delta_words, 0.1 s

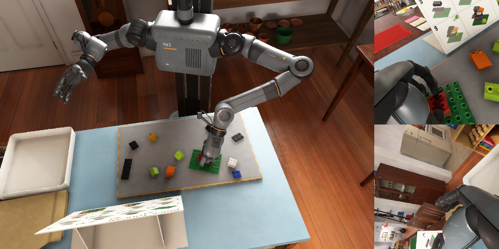R -437 670 682, 25 -15 -96, -86 42 -29, 96, tips 17 -13 122, 29 106 123, 6 107 125, -18 107 121. L 35 990 563, -30 95 6, 10 -3 99, 14, tips 17 -24 108, 26 -66 109, 6 -45 65, -14 -43 58. Base. Camera 1029, -2 80 60, 100 3 0

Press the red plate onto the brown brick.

R down 1 near 2 tipaway 0 L right 1 down 12 tipaway 0 close 14t501486495i499515493m500500500r500500500
